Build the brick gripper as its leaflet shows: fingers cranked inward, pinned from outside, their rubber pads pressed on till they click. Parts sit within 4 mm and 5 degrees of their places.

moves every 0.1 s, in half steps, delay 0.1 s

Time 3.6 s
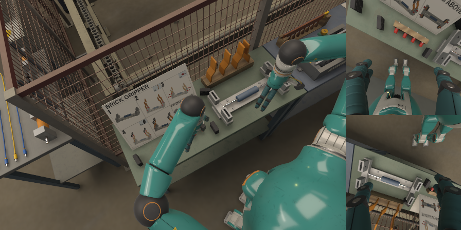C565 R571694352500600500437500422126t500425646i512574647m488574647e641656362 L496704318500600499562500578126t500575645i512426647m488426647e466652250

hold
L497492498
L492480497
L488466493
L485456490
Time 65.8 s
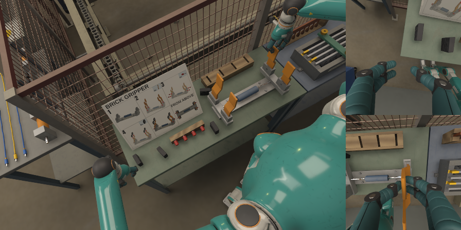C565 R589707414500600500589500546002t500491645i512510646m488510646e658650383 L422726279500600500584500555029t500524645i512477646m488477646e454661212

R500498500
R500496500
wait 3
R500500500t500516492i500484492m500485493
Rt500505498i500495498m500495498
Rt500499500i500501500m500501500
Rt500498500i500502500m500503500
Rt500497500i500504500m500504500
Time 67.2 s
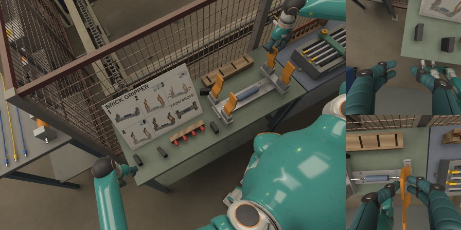C565 R589707414500600500589500546013t500485645i512515647m488515646e658650383 L422726279500600500584500555029t500524645i512477646m488477646e454661212

hold
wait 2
R496482496
R489462493
R472448478502502502500t500499501
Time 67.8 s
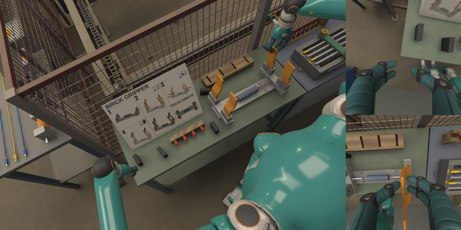C565 R588703414500600500589500546013t500485645i512516647m488515646e658650384 L422726279500600500584500555029t500524645i512477646m488477646e454661212

R453444463502504504500t500495501i500503500m500504500
R436454448504506504500
R428466439504508506500i500503500
R423472435504508506500
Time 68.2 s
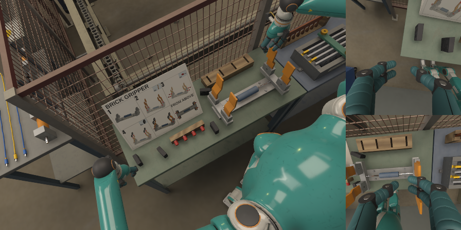C565 R576693403496600504591502542020t500481646i512518647m488518646e651647386 L422726279500600500584500555029t500524645i512477646m488477646e454661212

R423474435504508506500e445480516
R423478433504506506500e439476514
R423482433504506506500e433478515
R421488433504508506500e427480513
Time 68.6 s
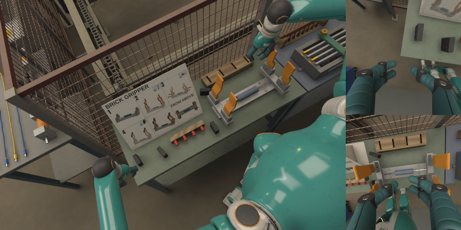C565 R559688388493599509593503537021t500480646i512519647m488519646e637643390 L422726279500600500584500555029t500524645i512477646m488477646e454661212

R419490433504508506500e422478509
R421496433504508506500
R421500433504508506500
R421500431504506506500
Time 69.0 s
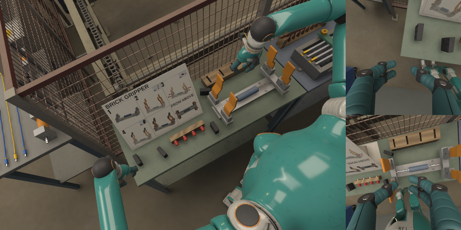C565 R544687375490599513595505532021t500480646i512519647m488519646e624639391 L422726279500600500584500555029t500524645i512477646m488477646e454661212

R421502431504506506500
R423512433506508506500e406480478
R425526435506508506500e408486474
R430544439506508506500e412496474
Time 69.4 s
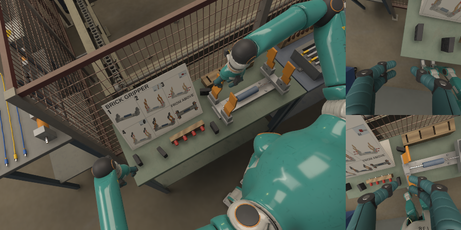C565 R525690359487597519596508526021t500480646i512519647m488519646e597634387 L422726279500600500584500555029t500524645i512477646m488477646e454661212

R438560446506508506500e416510476
R445570454506508506500
R453580459506508506500
R457584461506506506500
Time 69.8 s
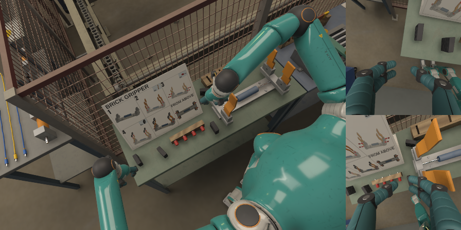C565 R513703349485596524597510521021t500480646i512519647m488519646e583637382 L422726279500600500584500555029t500524645i512477646m488477646e454661212

R457584461506506506500
R455586461506508506500
R455586461506508506500
R457586463506506504500
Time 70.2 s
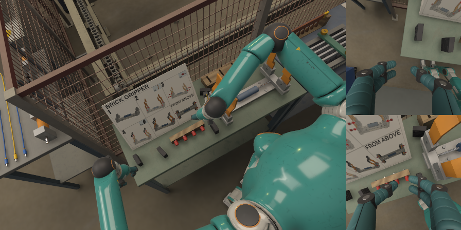C565 R504722340483594530598513516021t500480646i512519647m488519646e567645376 L422726279500600500584500555029t500524645i512477646m488477646e454661212

R457586463508506503500
R462582465508506503500e442548448
R468574470506506504500e455544455
R481560481502504504500e472538472
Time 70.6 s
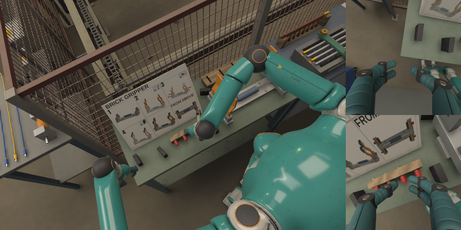C565 R494742332482592536598514512021t500480646i512519647m488519646e550659363 L422726279500600500584500555029t500524645i512477646m488477646e454661212

R493546492
R498522500
hold
hold
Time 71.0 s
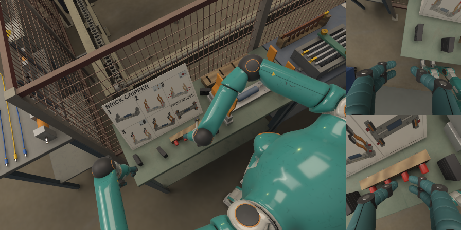C565 R493748331482591536598515511021t500480646i512519647m488519646e548663361 L422726279500600500584500555029t500524645i512477646m488477646e454661212

hold
hold
R500514506
R501528510
R501532510
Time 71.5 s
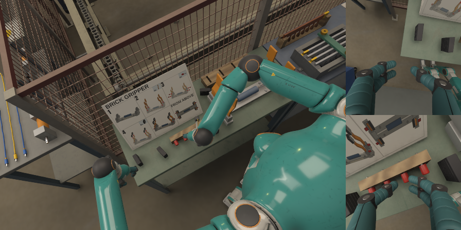C565 R493750332482591536598515511021t500480646i512519647m488519646e549664362 L422726279500600500584500555029t500524645i512477646m488477646e454661212

R499528510t500505500i500496500m500497501
R500520506i500495500m500496501
R500510502t500505500i500495500m500496500
R500502500t500505500i500495500m500494500
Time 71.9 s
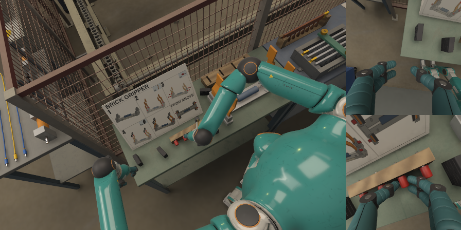C565 R493756334482591536598515511014t500484646i512515647m488516647e548668362 L422726279500600500584500555029t500524645i512477646m488477646e454661212

Rt500501500i500499500m500494500
hold
Ri500500499m500494499
Rm500493499
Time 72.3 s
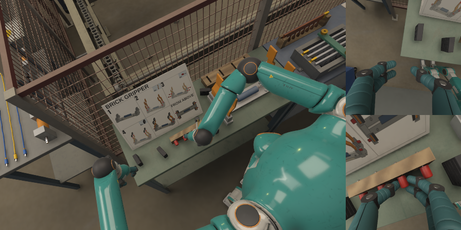C565 R493756333482591536598515511012t500484646i512515647m488511647e548668362 L422726279500600500584500555029t500524645i512477646m488477646e454661212

hold
Rt500504498i500497499m500499499
Rt500509497i500493498m500496498
R502500498t500514494i500489496m500492496
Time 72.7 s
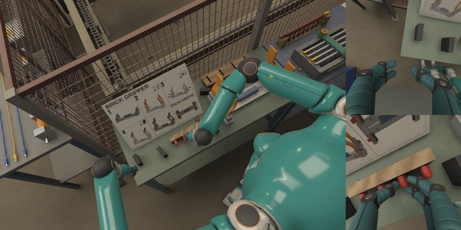C565 R493756333482591536598515511008t500486645i512515647m488507646e548668362 L422726279500600500584500555029t500524645i512477646m488477646e454661212

R507498483t500514494i500489496m500491496
R514498469500498500500i500488496
R519498461i500487496m500495498
R519496461i500487495
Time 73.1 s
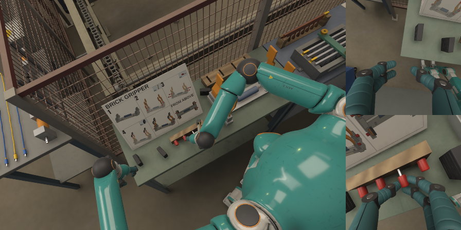C565 R496755328481591536598515512005t500488645i512515647m488504645e547668360 L422726279500600500584500555029t500524645i512477646m488477646e454661212

R514478471500496498500
R509454481502492496500
R503426492502488496500
R502406496502484496500
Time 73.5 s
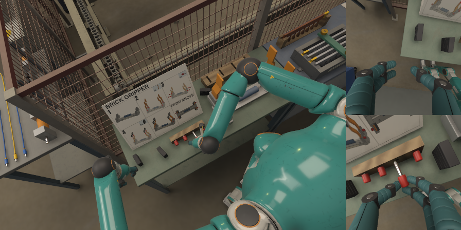C565 R498746323481591536598513518004t500488645i512515647m488504645e548661360 L422726279500600500584500555029t500524645i512477646m488477646e454661212

R500394500502482496500
R500392500502482494500
R500392500502482494500i500486495m500497499e526432502
R500394502502482494500t500514494i500485494m500495498
